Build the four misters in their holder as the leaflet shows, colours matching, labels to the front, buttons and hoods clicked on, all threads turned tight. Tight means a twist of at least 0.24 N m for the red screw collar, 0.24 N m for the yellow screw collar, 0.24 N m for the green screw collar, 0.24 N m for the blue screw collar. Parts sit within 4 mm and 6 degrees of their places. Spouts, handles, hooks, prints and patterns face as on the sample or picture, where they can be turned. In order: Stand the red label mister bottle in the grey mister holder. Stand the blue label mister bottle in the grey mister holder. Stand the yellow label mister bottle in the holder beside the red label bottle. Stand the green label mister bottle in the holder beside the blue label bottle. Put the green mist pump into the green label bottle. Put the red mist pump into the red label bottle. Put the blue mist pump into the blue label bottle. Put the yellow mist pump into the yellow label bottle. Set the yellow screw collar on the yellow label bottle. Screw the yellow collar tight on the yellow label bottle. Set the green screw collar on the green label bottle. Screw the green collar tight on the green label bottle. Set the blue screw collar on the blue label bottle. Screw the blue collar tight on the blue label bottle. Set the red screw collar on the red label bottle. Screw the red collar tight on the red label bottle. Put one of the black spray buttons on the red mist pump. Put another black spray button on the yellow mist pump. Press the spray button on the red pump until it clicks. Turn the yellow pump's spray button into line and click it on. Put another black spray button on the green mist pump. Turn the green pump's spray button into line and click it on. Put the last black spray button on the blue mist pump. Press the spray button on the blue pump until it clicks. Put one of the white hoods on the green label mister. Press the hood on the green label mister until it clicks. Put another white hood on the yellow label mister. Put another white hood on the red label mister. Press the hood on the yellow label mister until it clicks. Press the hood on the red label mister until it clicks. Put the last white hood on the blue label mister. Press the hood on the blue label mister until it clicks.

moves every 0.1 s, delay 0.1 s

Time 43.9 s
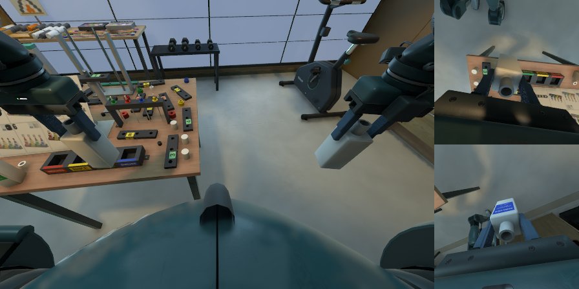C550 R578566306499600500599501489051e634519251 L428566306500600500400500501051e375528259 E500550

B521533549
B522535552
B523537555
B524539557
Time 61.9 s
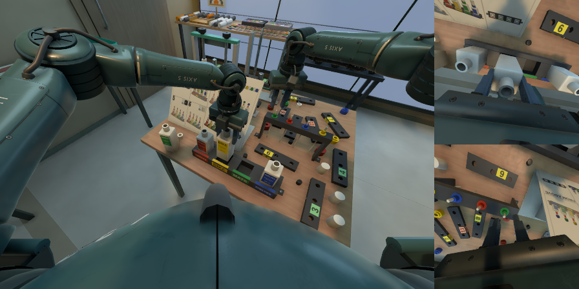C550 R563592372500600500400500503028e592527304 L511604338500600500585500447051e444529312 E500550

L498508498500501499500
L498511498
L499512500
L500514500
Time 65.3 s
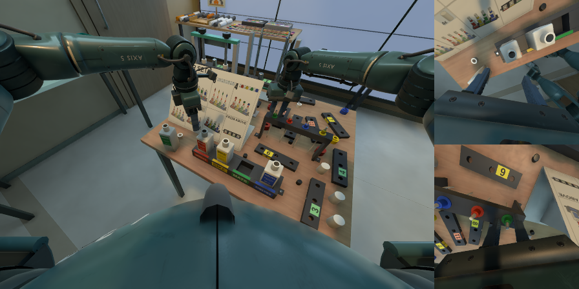C550 R565604372500600500400500503028e593533305 L480593349501600499530499405070e420526307 E500550

L452515519501532501500e478507491
L454514518501530501500e480507491
L458512516501527501500
L467510512501522501500
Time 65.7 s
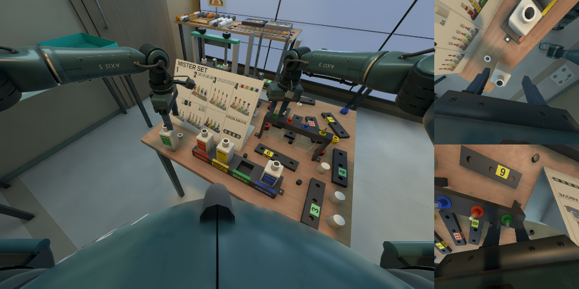C550 R565604372500600500400500503028e593533305 L460599356500600500487500401070e410530303 E500550

L477507508500516501500
R500500500500500500482 L487503504500509500500
L495501502500504500500
hold
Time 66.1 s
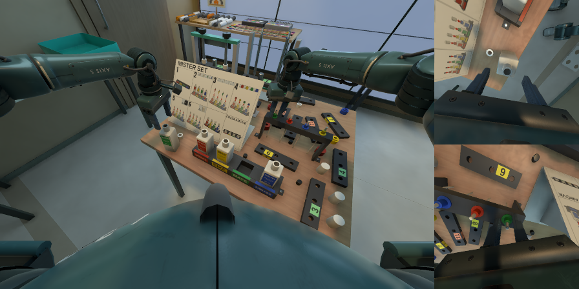C550 R565604372500600500400500503021e593533305 L451602359500600500467500406070e406533301 E500550

L501500500
hold
hold
L500500500
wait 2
R500493500 L501505499500499500500
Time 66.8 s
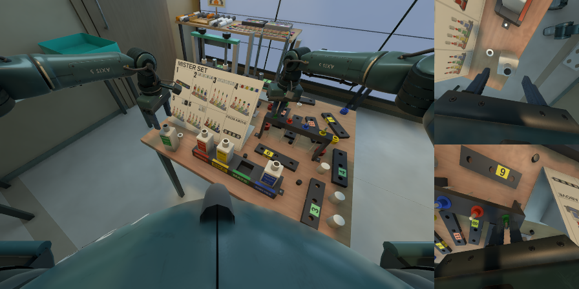C550 R565604372500600500400500503012e593533305 L452602359500600500467500406070e406533301 E500550

R500485500 L501511499
R500471500 L501519499
R500459500 L500524499
R500449500 L500527499
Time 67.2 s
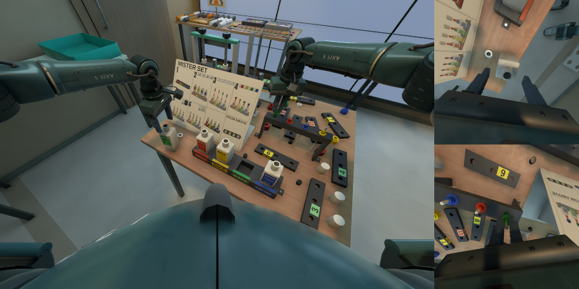C550 R565596372500600500400500503012e594530304 L452608359500600500468500405070e406535301 E500550

R500446499 L500526500
R500444498e495473495 L501521500
R501445495 L501514500
R503449485 L500507500
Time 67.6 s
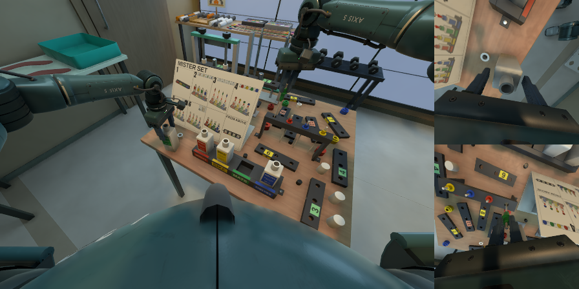C550 R565573372499600500400499503012e593520302 L452617358500600500468500405070e407540302 E500550

R506457472
R510471459500499500500
R511484450
R512496446e541495465
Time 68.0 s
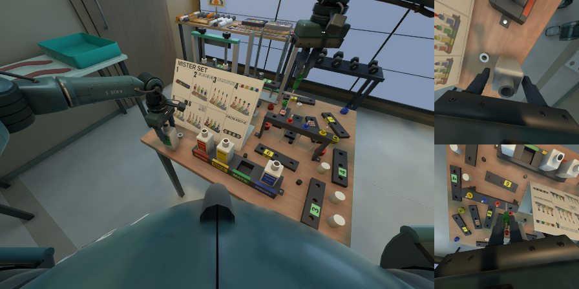C550 R568557359500600501400500502012e601511294 L452618358500600500468500405070e407541302 E500550

R512501445e538499464
R512504445499499500500e535504464
R512505445e533509463
R512505445499499500500e530512463
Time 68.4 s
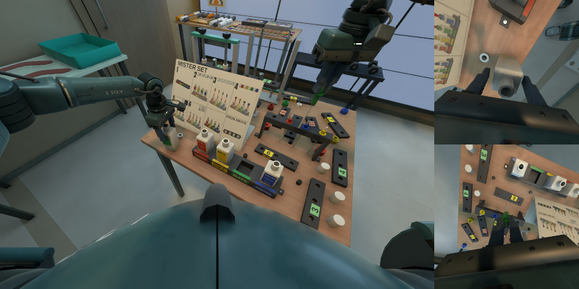C550 R572557336500600501400500501012e617511279 L452618358500600500468500405070e407541302 E500550

R512504445499499500500e527515463
R511503448e524516464
R510503453
R507503465
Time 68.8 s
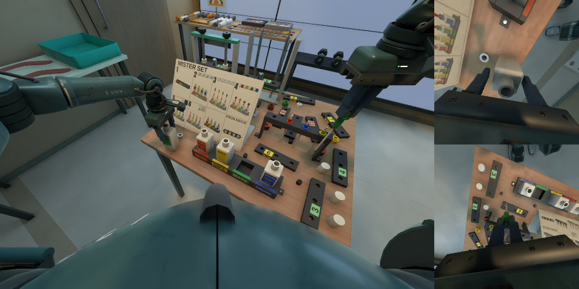C550 R577558314499600501400499500012e628516263 L452618358500600500468500405070e407541302 E500550

R504503478
R502502490
hold
hold
